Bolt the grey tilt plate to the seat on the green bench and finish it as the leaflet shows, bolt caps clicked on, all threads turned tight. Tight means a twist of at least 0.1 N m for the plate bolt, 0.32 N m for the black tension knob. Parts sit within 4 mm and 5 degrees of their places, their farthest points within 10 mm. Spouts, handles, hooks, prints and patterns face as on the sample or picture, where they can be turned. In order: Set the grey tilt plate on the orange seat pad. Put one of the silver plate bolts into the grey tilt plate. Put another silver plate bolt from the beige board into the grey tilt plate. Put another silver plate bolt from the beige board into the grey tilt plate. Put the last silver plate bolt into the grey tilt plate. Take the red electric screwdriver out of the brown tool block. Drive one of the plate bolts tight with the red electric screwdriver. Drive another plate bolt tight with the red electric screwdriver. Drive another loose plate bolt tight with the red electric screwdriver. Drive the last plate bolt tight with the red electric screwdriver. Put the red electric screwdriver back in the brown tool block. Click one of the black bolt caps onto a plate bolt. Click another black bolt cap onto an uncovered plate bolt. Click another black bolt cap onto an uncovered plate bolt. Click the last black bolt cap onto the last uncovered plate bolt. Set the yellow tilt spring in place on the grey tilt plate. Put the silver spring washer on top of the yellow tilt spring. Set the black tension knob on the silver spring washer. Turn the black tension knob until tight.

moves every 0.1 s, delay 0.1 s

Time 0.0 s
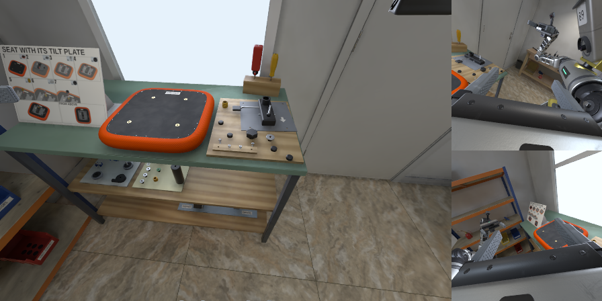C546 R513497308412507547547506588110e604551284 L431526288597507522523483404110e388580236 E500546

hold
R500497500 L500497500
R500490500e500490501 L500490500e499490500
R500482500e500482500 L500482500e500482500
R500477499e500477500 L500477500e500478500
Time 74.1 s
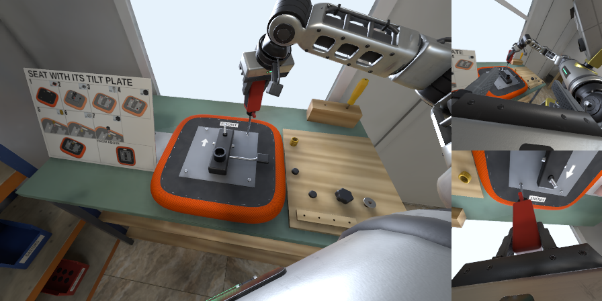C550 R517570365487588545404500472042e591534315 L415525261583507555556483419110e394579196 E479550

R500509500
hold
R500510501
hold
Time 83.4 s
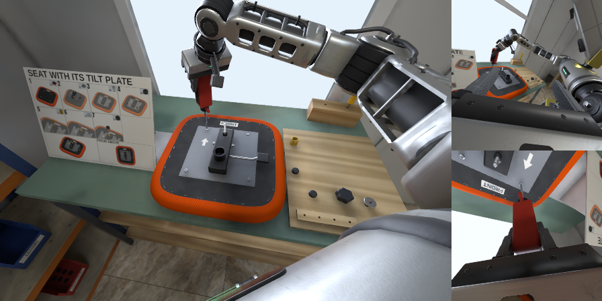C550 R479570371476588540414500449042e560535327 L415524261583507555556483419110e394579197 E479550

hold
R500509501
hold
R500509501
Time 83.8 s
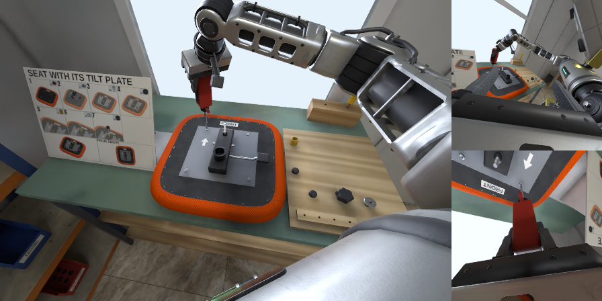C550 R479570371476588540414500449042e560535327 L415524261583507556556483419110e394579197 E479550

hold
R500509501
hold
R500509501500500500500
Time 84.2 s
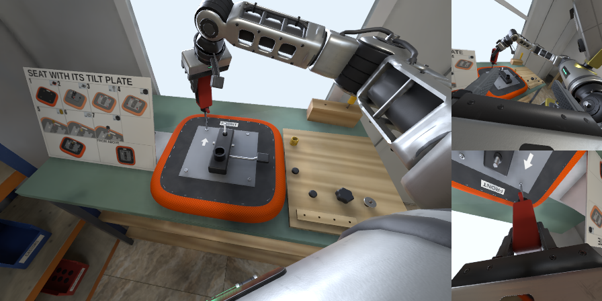C550 R479570370476588540415501447042e560535327 L415524261583507555556483419110e394579197 E479550

hold
R501510502
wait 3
R499506501500500499500
R498502500501498499500
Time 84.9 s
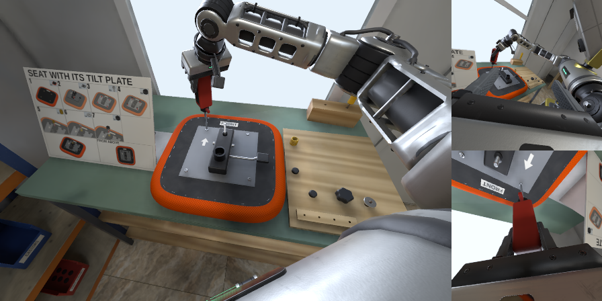C550 R479570370475588540415501447042e560535327 L415524261583507555556483419110e394579197 E479550

R497499500501498498500
R497495500501497498500
R499486500
R500478498e499487501
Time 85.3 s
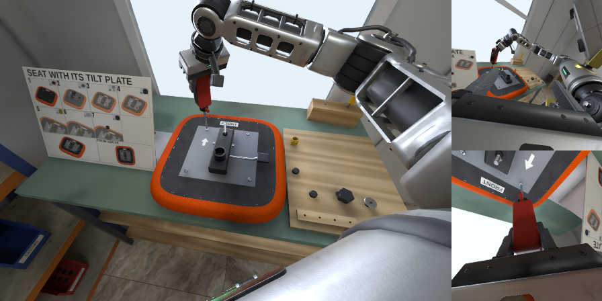C550 R478569370476589540417503444042e559535327 L415524261583507555556482419110e394579196 E479550

R497477490500498501500e499486501
R495480481500496501500
R492483469500495500500
R490487459499494500500
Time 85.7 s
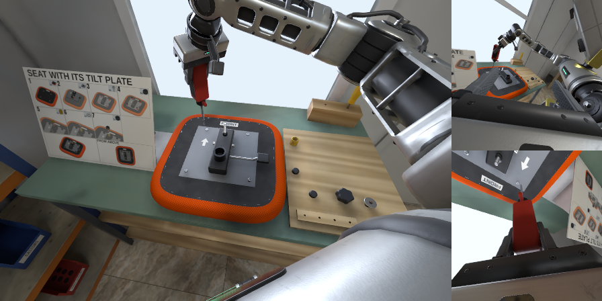C550 R477561364474588539420503441042e560530327 L415524261583507555556483419110e394579196 E479550

R488492454499493500500
R488496454500493501500
R487499454499493501500
R488502454499493500500
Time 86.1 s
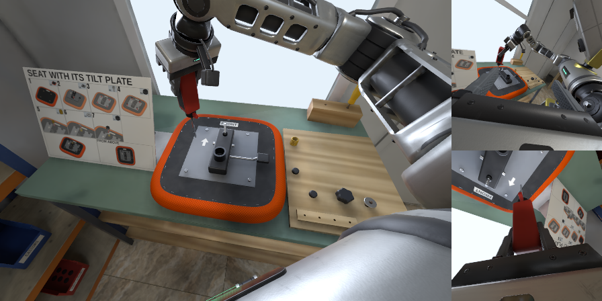C550 R472558344469588536426502433042e558529327 L415524261583507555556482419110e394579196 E479550

R489505457499493500500e490500501
R490509462500494501500e492500501
R493511473500495501500e493504500
R495512484499495501500
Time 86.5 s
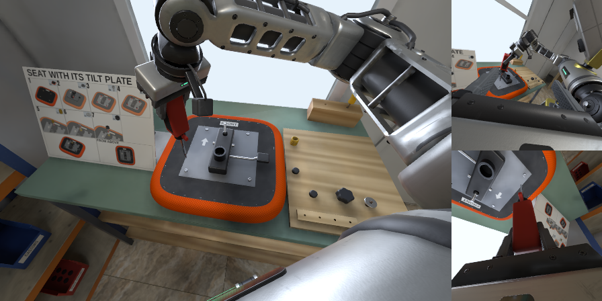C550 R468560327466588532433501426042e554529328 L415524261583507555556483419110e394578196 E479550

R498509493
R500505498
hold
hold
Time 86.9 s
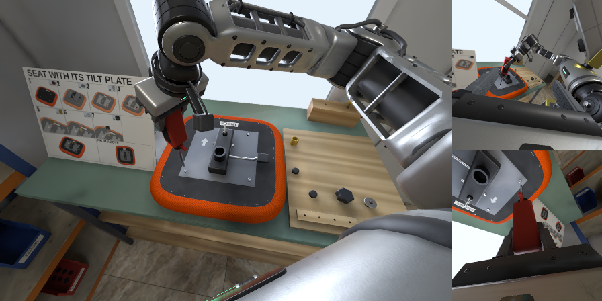C550 R467564324464588530435500424042e554532328 L415524261583507555556482419110e394579196 E479550

hold
R501505500
R501510499
R501511499
R501507500
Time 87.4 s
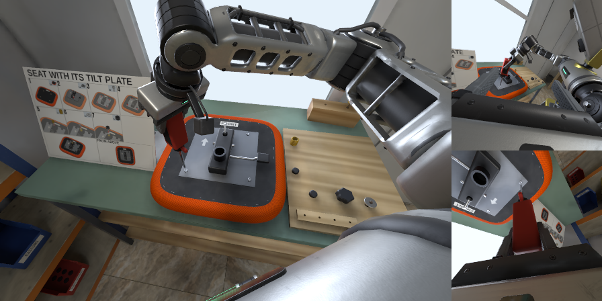C550 R467566324464588530435500424042e554534328 L415524261583507555556482419110e394579196 E479550

R500505500
R500504500
hold
R500501500
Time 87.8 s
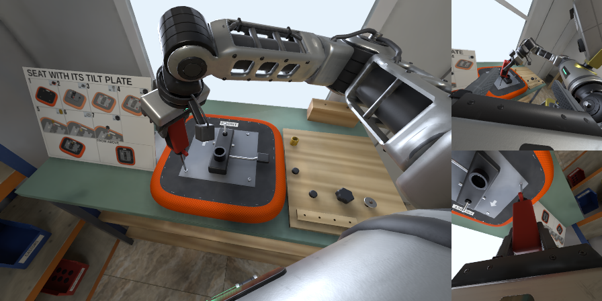C550 R467569324464588530435500424042e554535327 L415524261583507555556483419110e394579196 E479550

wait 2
R500505500
R500509500
R500510500
R500510501
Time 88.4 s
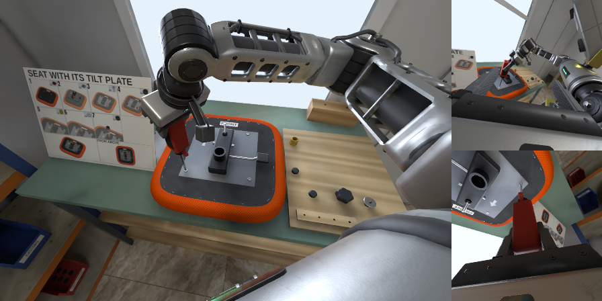C550 R467569324464588531435500424042e554536328 L415524261583507556556483419110e394579197 E479550

hold
hold
R499511501
hold
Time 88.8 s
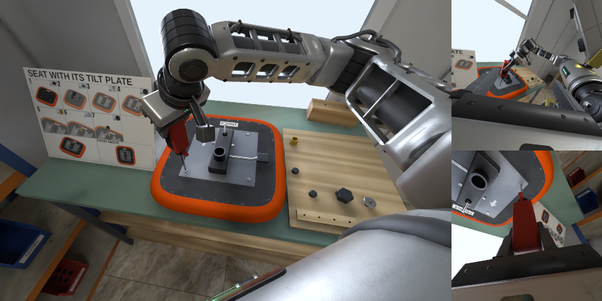C550 R467569324464588530435500424042e554536328 L415524261583507555556483419110e394579197 E479550

hold
hold
hold
hold
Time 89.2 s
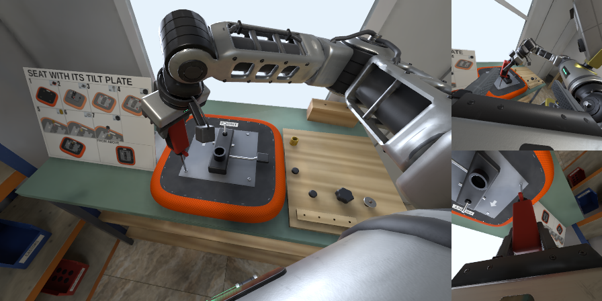C550 R467570324464588530435500424042e554536328 L415524261583507555556483419110e394579197 E479550

R500510501
R500510501
hold
R499510501
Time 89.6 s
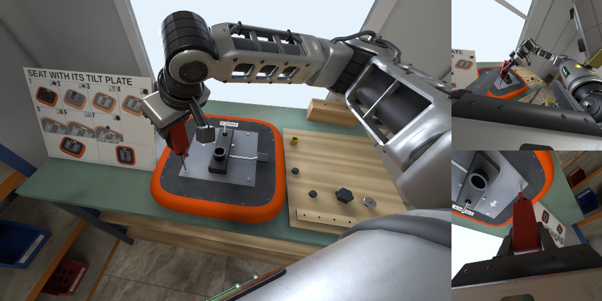C550 R467570324464588531435500424042e554536328 L415524261583507555556483419110e394579197 E479550

hold
hold
R500510501
hold
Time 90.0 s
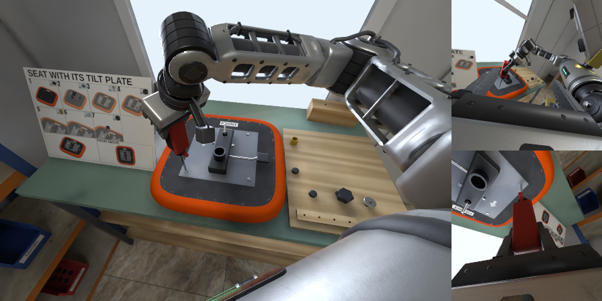C550 R467570324464588530435500424042e554536328 L415524261583507555556483419110e394579197 E479550

hold
R499510501
hold
hold
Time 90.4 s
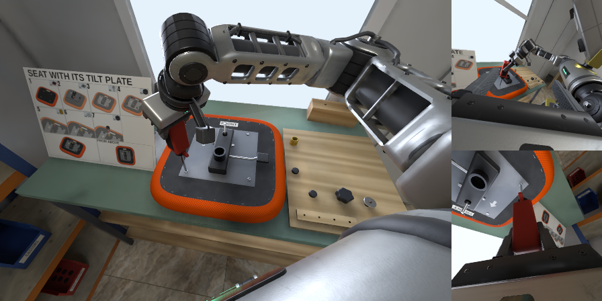C550 R467570324464588530435500424042e554536328 L415524261583507555556483419110e394579197 E479550

hold
hold
hold
R500510502
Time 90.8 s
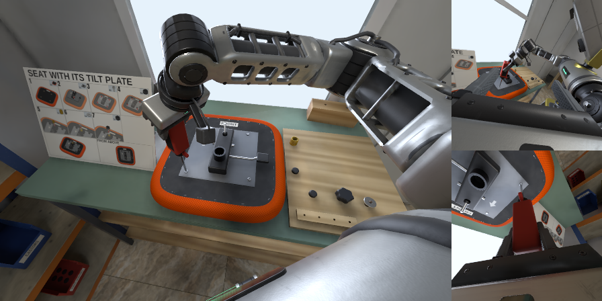C550 R467570324464588530437501422042e554536328 L415524261583507556556483419110e394579197 E479550

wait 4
R500511502
hold
hold
R499507501500500499500
R498503499501498499500
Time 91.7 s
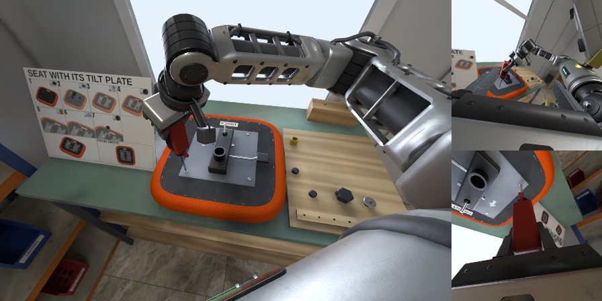C550 R467570324464588530437500422042e554536328 L415524261583507556556483419110e394579197 E479550

R497500499502497498500
R498495499
R499487499501499500500
R501480499501498500500
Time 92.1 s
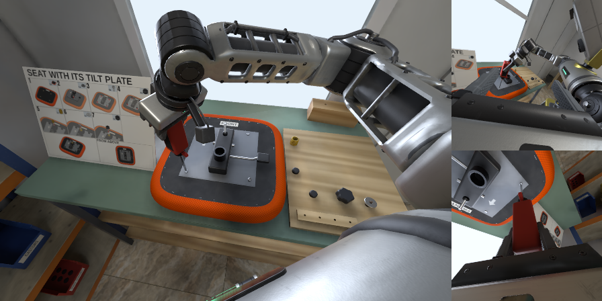C550 R466569323464588530439503421042e553535327 L415524261583507555556482419110e394579196 E479550

R507478498500495499500
R515480498499492499500
R526484496499487499500
R534488494499484498500e540496494
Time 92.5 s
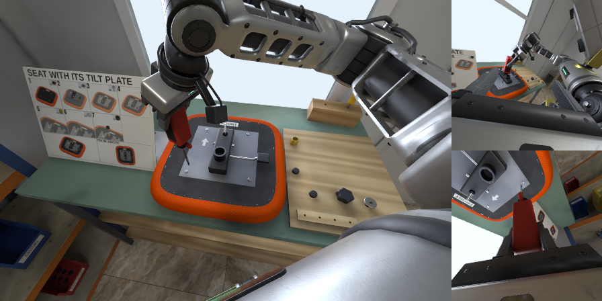C550 R471561322463589526447503415042e556531328 L415524261583507555556483419110e394579196 E479550

R538491493499483498500e543496490
R539494493499483499500
R540498493498483500500
R540500493499483500500
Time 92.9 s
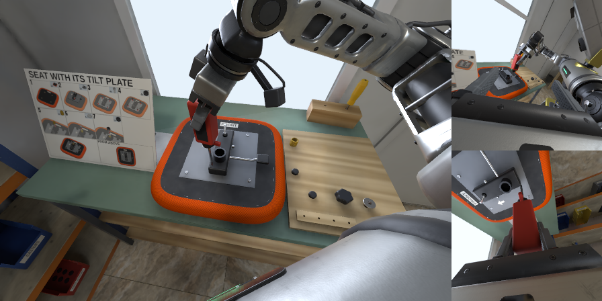C550 R487558319459590514471502404042e575531323 L415525261583507555556483419110e394580196 E479550

R540501493499483500500
R539503493499483501500
R536506494500483502500
R532509494500484502500
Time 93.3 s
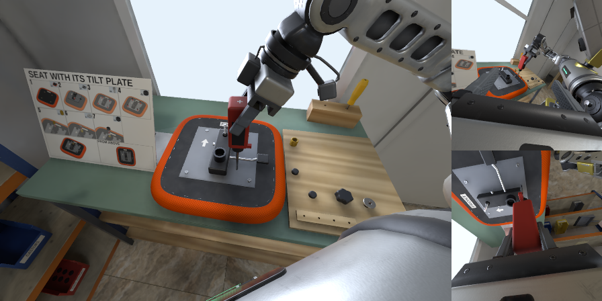C550 R505559317455589502496500400042e595533312 L415525261583507555556482419110e394580196 E479550

R522511496500486502500
R512511497500489501500
R506508499500494500500
R502504500
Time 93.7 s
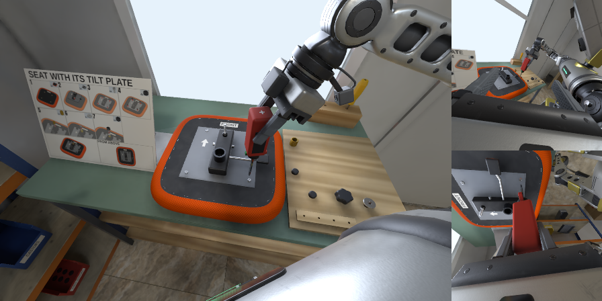C550 R513564315454588493515500401042e606533302 L415525261583507555556483419110e394580196 E479550

R500502500
hold
hold
hold
R501504500
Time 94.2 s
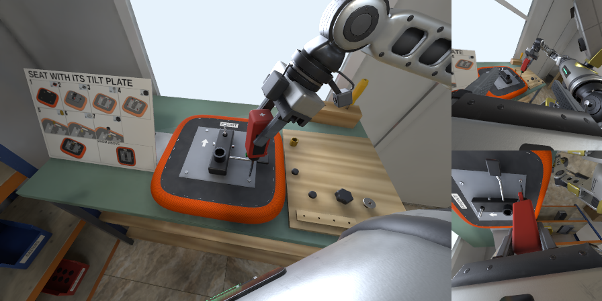C550 R513565315454588493515500401042e607534301 L415525261583507555556483419110e394580196 E479550

R501510500
R501510499
R501507500
R500505500
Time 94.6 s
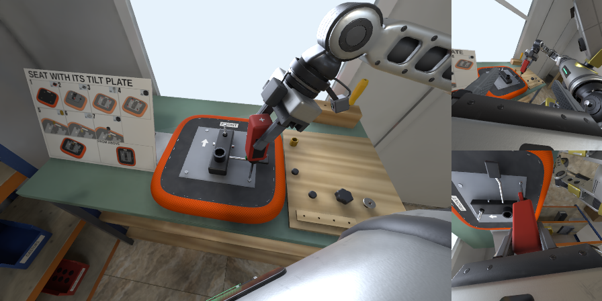C550 R514569315454588493515500401042e607534300 L415525261583507555556483419110e394580196 E479550

R500504500
hold
R500501500
hold
